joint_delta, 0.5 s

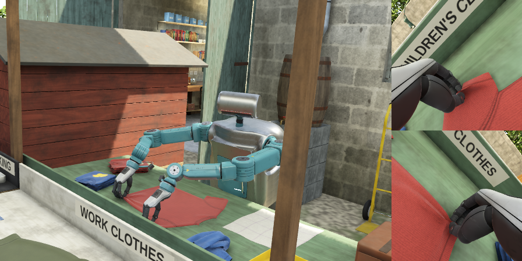R joints 91 43 -80 90 52 -64 50, 664 -226 12, 0 0 -100, 100 4 0, 1, tips 17 43 119, 21 57 122, 4 61 123. L joints 100 11 -93 59 56 -62 60, 727 75 13, 0 0 -100, -100 -5 0, 1, tips 16 -42 120, 20 -57 123, 4 -61 123. Torso joints 169. Base. Camera 1667 1259 718, -68 -70 -20, -72 69 6

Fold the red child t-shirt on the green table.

R500506501512499496505499t501507499i499493498m500495500 L500508499520497493510499t500496500i500507499m500504500
